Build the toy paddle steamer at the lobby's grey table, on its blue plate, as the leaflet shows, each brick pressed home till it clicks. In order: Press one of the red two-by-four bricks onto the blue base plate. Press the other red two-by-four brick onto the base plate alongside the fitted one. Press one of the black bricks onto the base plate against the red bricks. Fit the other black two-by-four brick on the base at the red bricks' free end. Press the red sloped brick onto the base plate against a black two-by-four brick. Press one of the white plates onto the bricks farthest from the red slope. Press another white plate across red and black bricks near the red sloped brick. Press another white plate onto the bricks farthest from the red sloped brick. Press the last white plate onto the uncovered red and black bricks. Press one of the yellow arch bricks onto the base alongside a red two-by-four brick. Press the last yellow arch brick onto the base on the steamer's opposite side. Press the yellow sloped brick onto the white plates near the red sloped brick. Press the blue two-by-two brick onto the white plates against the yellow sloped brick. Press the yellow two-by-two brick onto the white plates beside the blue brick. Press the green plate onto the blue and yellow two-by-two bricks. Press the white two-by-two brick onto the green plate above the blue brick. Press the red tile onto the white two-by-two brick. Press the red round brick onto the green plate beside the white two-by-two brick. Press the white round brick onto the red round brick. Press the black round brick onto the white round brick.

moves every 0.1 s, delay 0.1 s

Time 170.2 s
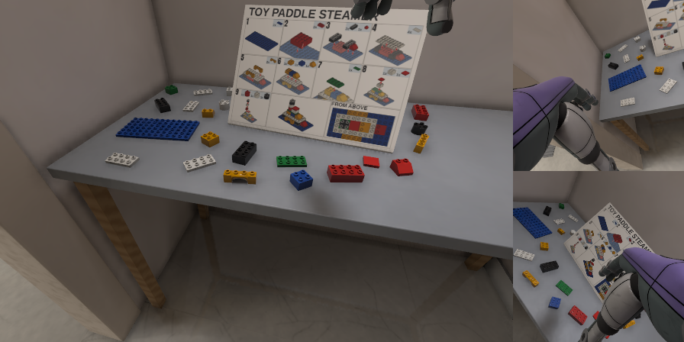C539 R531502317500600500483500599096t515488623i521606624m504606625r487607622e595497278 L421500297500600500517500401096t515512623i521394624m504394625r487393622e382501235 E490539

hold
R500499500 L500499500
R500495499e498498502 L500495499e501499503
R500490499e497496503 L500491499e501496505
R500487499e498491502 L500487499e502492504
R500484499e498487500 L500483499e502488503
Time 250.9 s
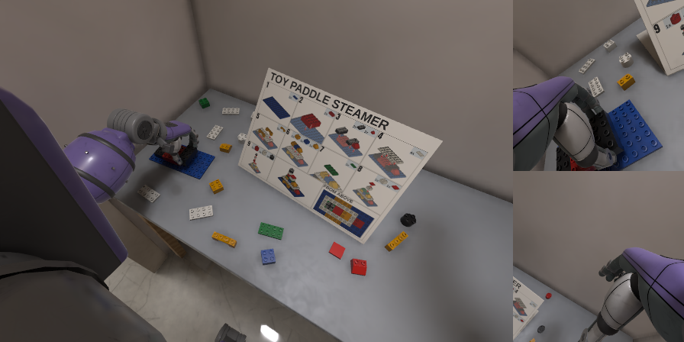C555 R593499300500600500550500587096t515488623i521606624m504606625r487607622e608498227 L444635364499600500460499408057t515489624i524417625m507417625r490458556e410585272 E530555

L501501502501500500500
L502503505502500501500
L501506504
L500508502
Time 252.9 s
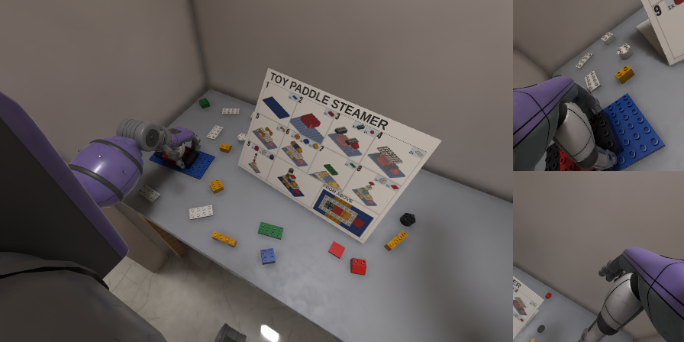C555 R593499300500600500550500587096t515488623i521606624m504606625r487607622e607499227 L444642367498600502460501408057t515491624i523418625m507418624r490458556e412586274 E530555

L500500500t500499500i500500501m500500501
L500499501t500501500i500499500m500499500
L500499500t500501500i500499500m500499500
Lt500501500i500498500m500498500
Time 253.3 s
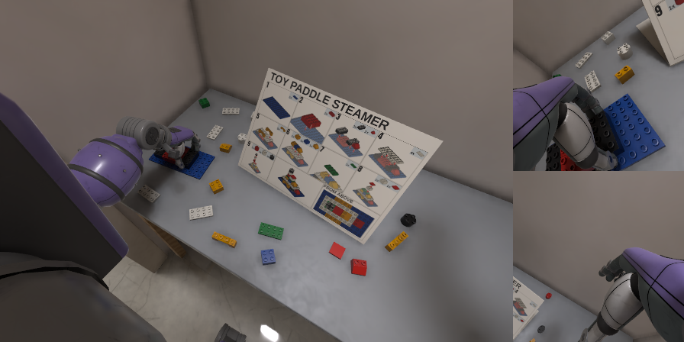C555 R593499300500600500550500587096t515488623i521606624m504606625r487607622e608499227 L445642366498600500460499408061t515493624i523417625m507417625r490458556e413587273 E530555

Lt500502500i500498500m500498500
Lt500508500i500492500m500492500r500501504
Lt500506500i500493500r500501505
L500496500t500503500m500495500r500501505
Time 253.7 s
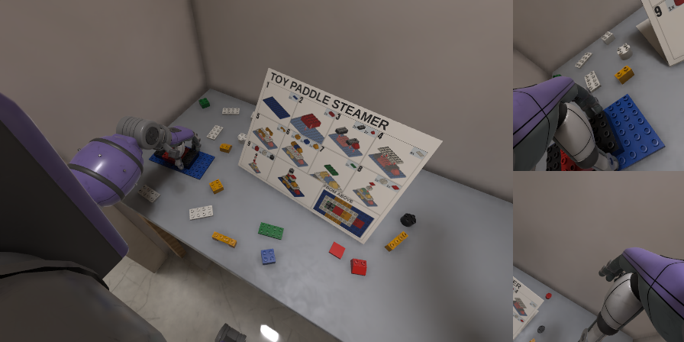C555 R593499300500600500550500587096t515488623i521606624m504606625r487607622e608498227 L445642366498600500460499408072t515498624i523411625m507411625r490458558e413587274 E530555

L500490500t500499500i500499500r500501505
L500484500r500501505
L500480500
L500479500t500499500
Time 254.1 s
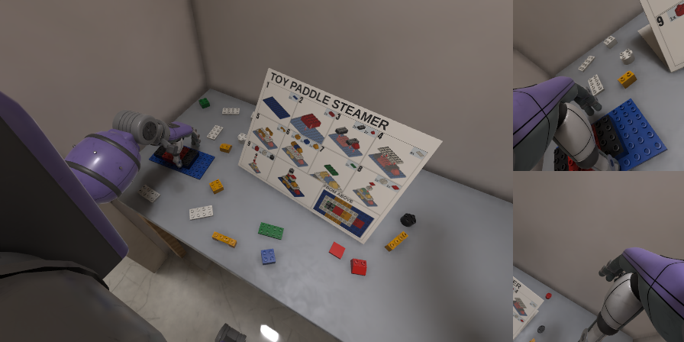C555 R593499300500600500550500587096t515488623i521606624m504606625r487607622e608499227 L445637366498600500460499408075t515499624i523409625m507408625r490460565e412586274 E530555

L500481500
L500490500
L500497500
L500500500
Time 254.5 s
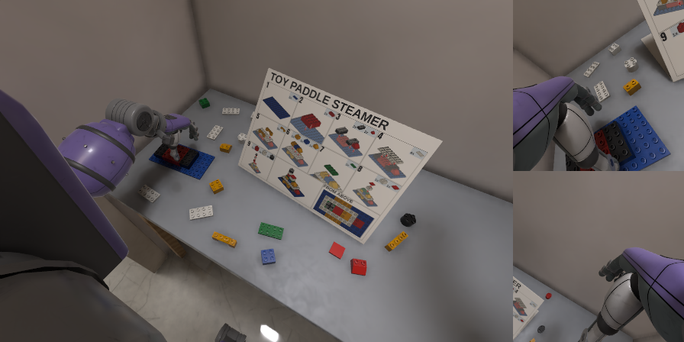C555 R593499300500600500550500587096t515488623i521606624m504606625r487607622e608499227 L445630366498600500460499408075t515498624i523409625m507408625r490460566e410584275 E530555

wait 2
Lt500501500i499498500m499506499
Lt500506500i497493500m498526491
Lt500511499i494489499m498540473
Lt500512499i493490499m500538457
Lt500509499i495493499m503520463
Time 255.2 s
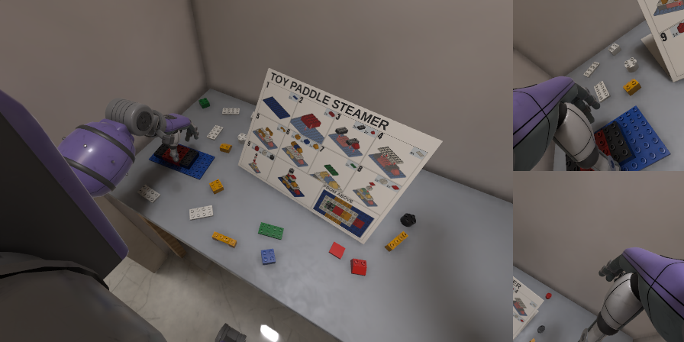C555 R593499300500600500550500587096t515488623i521606624m504606625r487607622e608499227 L445630366498600500460499408071t515504624i520401625m503435614r490460566e410584275 E530555

Lm502508481
Lm500502491
hold
hold
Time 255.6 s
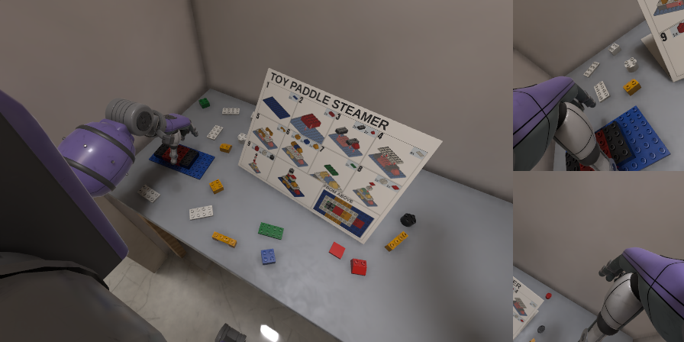C555 R593499300500600500550500587096t515488623i521606624m504606625r487607622e608499227 L445630366498600500460499408071t515512623i516396624m506456578r490460566e410584275 E530555

hold
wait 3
L501500499t500497501i500501500
L507500492499502500500t500489501i500506501
L516500484499504500500t500485501i500511501
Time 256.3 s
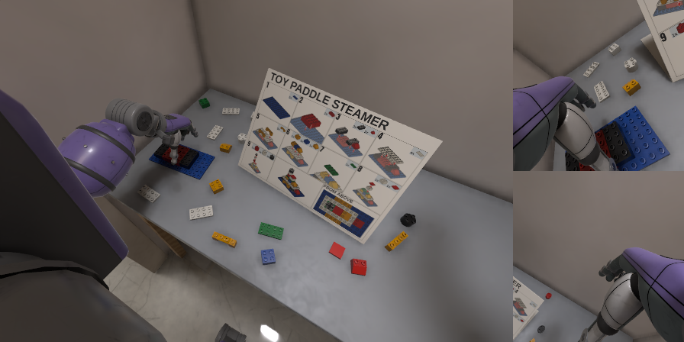C555 R593499300500600500550500587096t515488623i521606624m504606625r487607622e608499227 L445630365498600500460499408069t515511623i516399625m506456575r490460566e410584274 E530555

L526500475500507499500t500487499i499509500
L534500466500510499500t500490494
L540500460500512500500t500489488i500507491
L544500457500515500500t500489484i500509486
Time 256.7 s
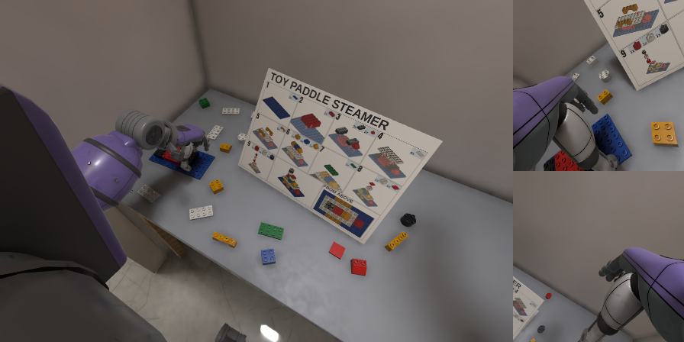C555 R593499300500600500550500587096t515488623i521606624m504606625r487607622e608499227 L457630353498600500449499414045t515493621i515410626m506456575r490460566e410586269 E530555

L546500455499517499500t500496491i501510483
L545500455499518499500t500497493i500502492e505506488
L546500454500519500500t500499499i500502497
L546500456500520499500t500495499i500502501m500500499
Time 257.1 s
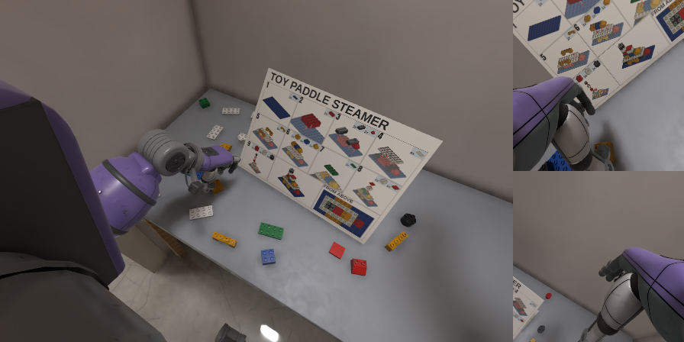C555 R593499300500600500550500587096t515488623i521606624m504606625r487607622e608498227 L477630333498600500429499430032t516485608i515420610m506456575r490460566e411588262 E530555

L548501457499521499500t500499499i500502498
L549502458499521499500t500498499i500502499
L551503460499521499500t501495499i501506498m500500497r500500497
L552504464499520499500t500501500i500500499m500500501r500500501e529513508
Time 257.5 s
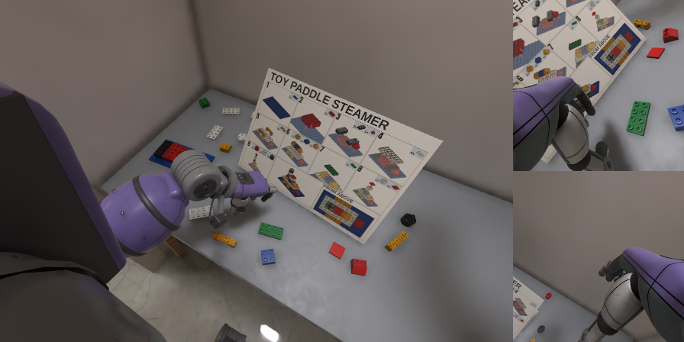C555 R593499300500600500550500587096t515488623i521606624m504606625r487607622e608498227 L498630314499600500411499455028t516482607i516423609m506456574r490460566e415591262 E530555

L554505466500520499500m500500501r500500501e536514509
L556506468500520500500e540513511
L556507472499519500500e543511513
L558508474499518499500
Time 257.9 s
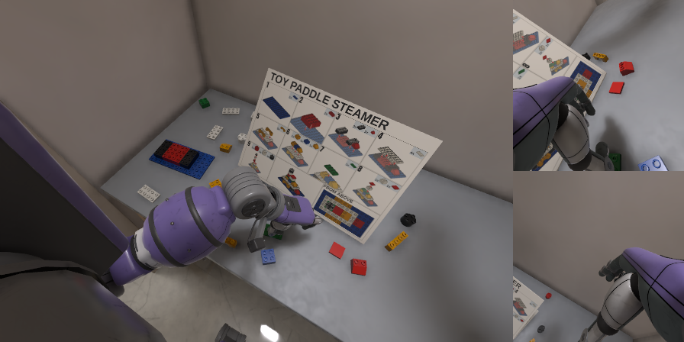C555 R593499300500600500550500587096t515488623i521606624m504606625r487607622e608499227 L522633300499600500401499483029t516483607i516423608m506456574r490460566e430597266 E530555

L559509476499517499500
L559508478500515499500e549501516
L553507480500513499500e540494525
L543507484499510499500e532492524
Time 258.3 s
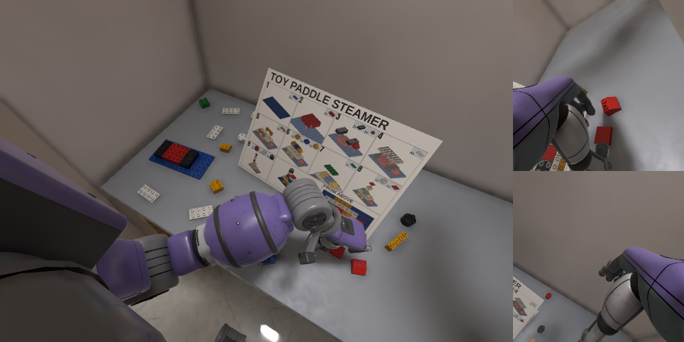C555 R593499300500600500550500587096t515488623i521606624m504606625r487607622e608498227 L544636291499600500400499506029t516483607i516423608m506456574r490460566e451599272 E530555

L532506489499506499500e526494513
L520504493500503499500
L510501496
hold
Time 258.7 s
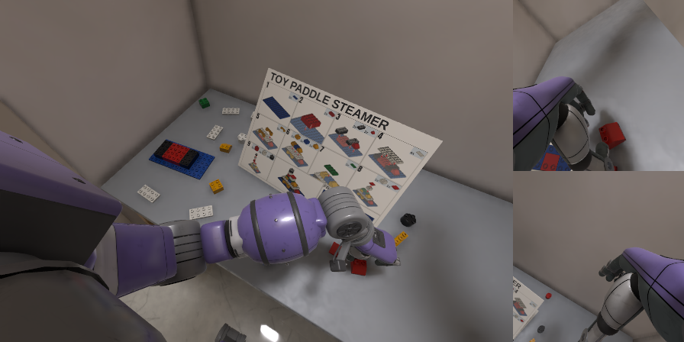C555 R593499300500600500550500587096t515488623i521606624m504606625r487607622e608498227 L560639285500600500401500517029t516483607i516423608m506456574r490460566e463596279 E530555

L500500500499500500500
hold
hold
L499515500t501496499i501503500
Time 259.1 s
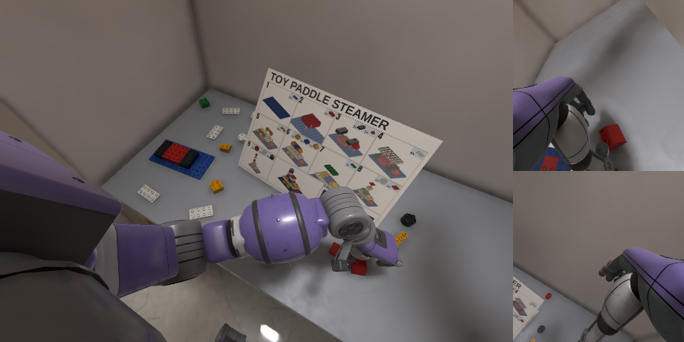C555 R593499300500600500550500587096t515488623i521606624m504606625r487607622e608499227 L560639285500600499401500517029t516483607i516423608m506456574r490460566e464596279 E530555

L499528500501500500500t501494499i501505500
L500525499i501505500
L500514500i500505500
Li500505500
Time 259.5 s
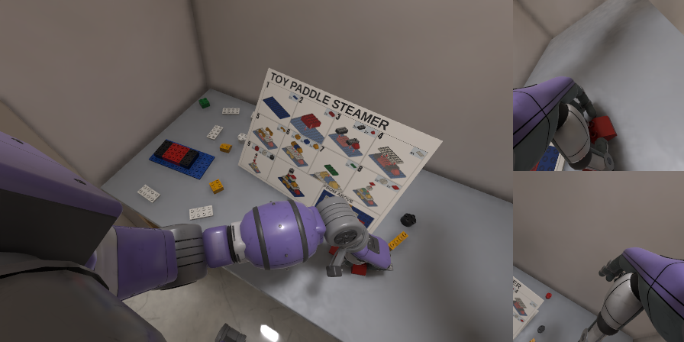C555 R593499300500600500550500587096t515488623i521606624m504606625r487607622e608499227 L560648285500600500402500517021t517478606i517428608m506456574r490460566e464597277 E530555

Lt500499500i500505500
L500501500t500504500i501505500
L500501500i501505500
Lt500498500i500502499
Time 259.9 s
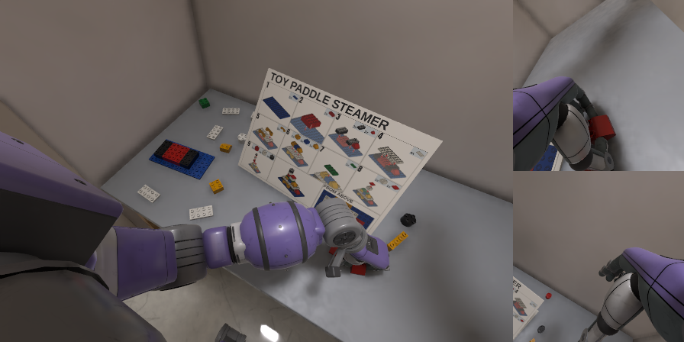C555 R593499300500600500550500587096t515488623i521606624m504606625r487607622e608499227 L560648285500600500401500517019t517479606i517434608m506456574r490460566e464597277 E530555

Lt500491499i500505498m500500497r500500498
Lt500487497i501508496r500500497
Lt501489497i502509496m500500497
Lt501488497i502512495m500500497r500500497
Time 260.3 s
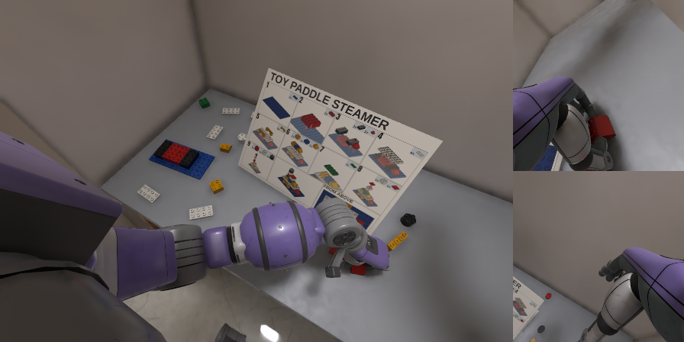C555 R593499300500600500550500587096t515488623i521606624m504606625r487607622e608499227 L560648285500600500401500517016t517477607i517434608m506456572r490460564e464597277 E530555

Lt501489496m500500497r500500497
L500499500m500500497
L498490501500499500500i502512495m500500497r500500497
L494481504500498500500
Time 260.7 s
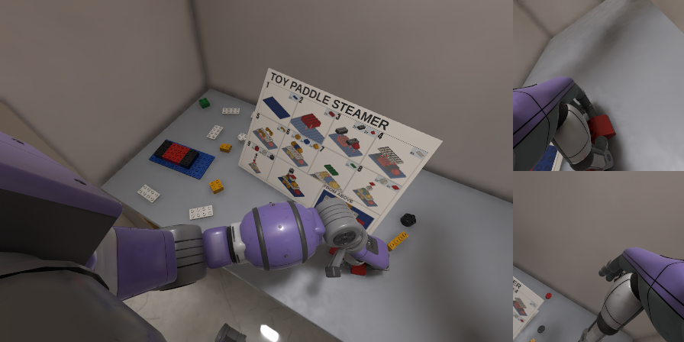C555 R593499300500600500550500587096t515488623i521606624m504606625r487607622e608499227 L559648285500600500401500517016t517476607i517434608m506456568r490460561e464597277 E530555

L482479513500494500500i502512494m500500497r500499497
L468482523500491500500
L457487531500488500500m500500497r500499498
L451493535500485500500
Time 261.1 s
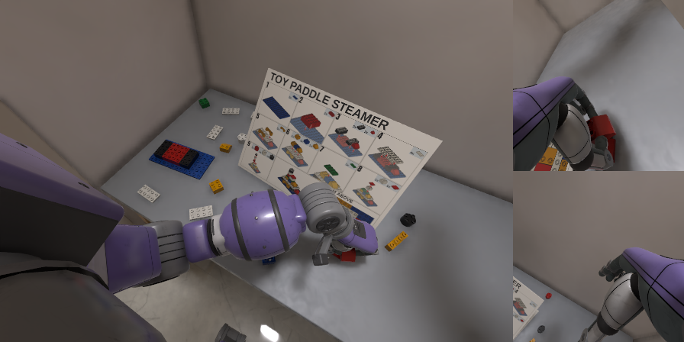C555 R593499300500600500550500587096t515488623i521606624m504606625r487607622e608499227 L550639292500600501400500507016t517475607i517434608m506456565r490459557e456597279 E530555

L448496537500483500500
L449497537500482500500m500499499r500499499
L448498538500480500500
L449498537500480500500
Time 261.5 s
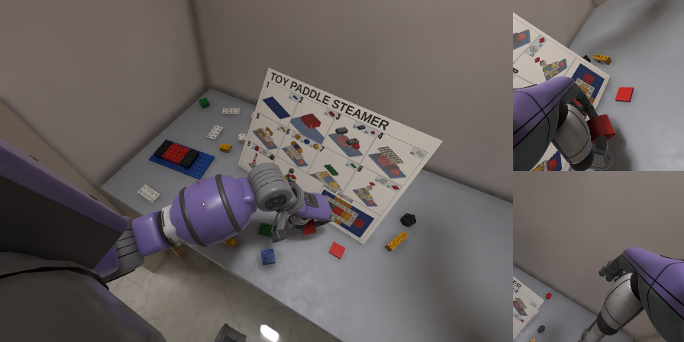C555 R593499300500600500550500587096t515488623i521606624m504606625r487607622e608499227 L530637306500600500401500484016t517475607i517434608m506456563r490458556e436595279 E530555

L449498537500480501500
L449498537500479501500e471491490
L448498537500478500500
L449498536500479500500
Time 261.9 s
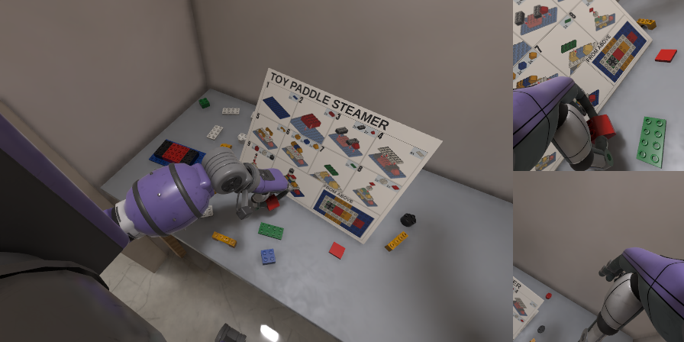C555 R593499300500600500550500587096t515488623i521606624m504606625r487607622e608499227 L505636324500600500413500451016t517475607i517434608m506455562r490458556e421591275 E530555

L449498537500480501500
L448498538500480501500
L448498537501480500500
L448498536500481500500
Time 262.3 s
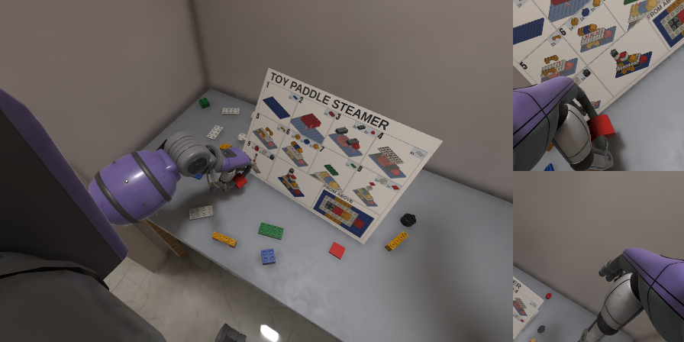C555 R593499300500600500550500587096t515488623i521606624m504606625r487607622e608499227 L482635341500600500432500427016t517475607i517434608m506455562r490458556e411586273 E530555

L448498537500482501500
L449499537500484501500
L455503533501487500500
L464507526501490500500t499490495r500499500
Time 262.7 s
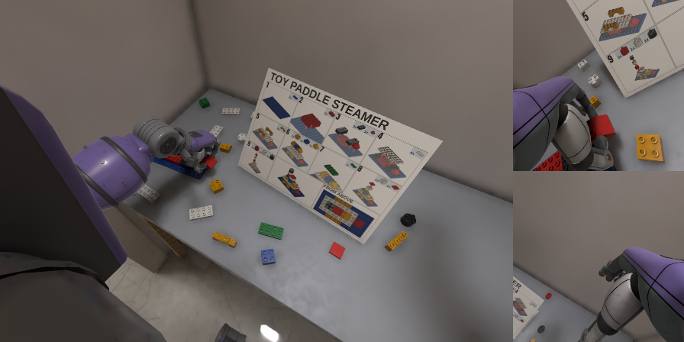C555 R593499300500600500550500587096t515488623i521606624m504606625r487607622e608499227 L460635356500600500452500412016t517475607i517434608m506455562r490458556e406582274 E530555

L477511517500493501500
L489513508
L497509502
L500503500501500500500
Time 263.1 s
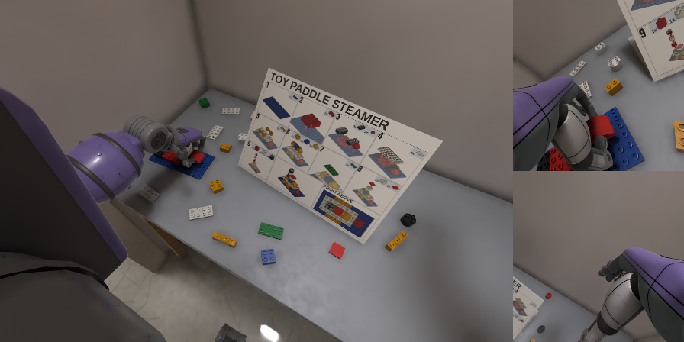C555 R593499300500600500550500587096t515488623i521606624m504606625r487607622e608499227 L451639363500600500460500408016t517475607i517433608m506455562r490457556e406581276 E530555

hold
hold
L499506500
L498512500501499500500
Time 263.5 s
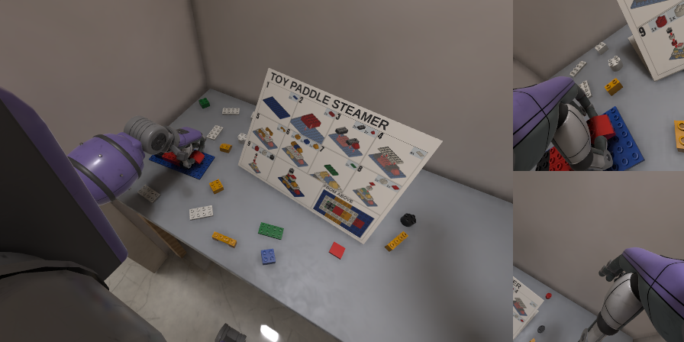C555 R593499300500600500550500587096t515488623i521606624m504606625r487607622e608499227 L452640363500600501460501408016t517475607i517433608m506455562r490457556e406581275 E530555

L499513500
L499510500
L499506501
L499504501
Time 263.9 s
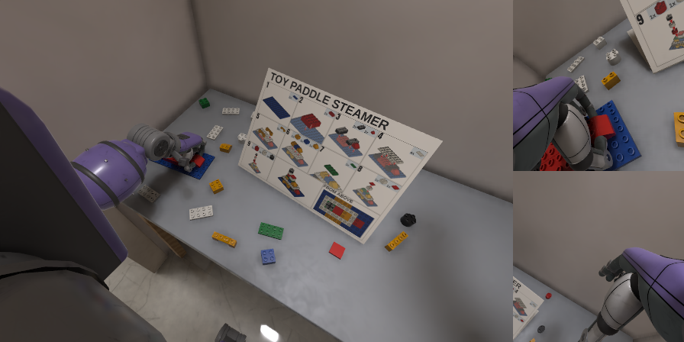C555 R593499300500600500550500587096t515488623i521606624m504606625r487607622e608499227 L451645363500600501461501408016t517475607i517433608m506455562r490457556e408583275 E530555

L500503500
L500503500
L500504500
L499505499
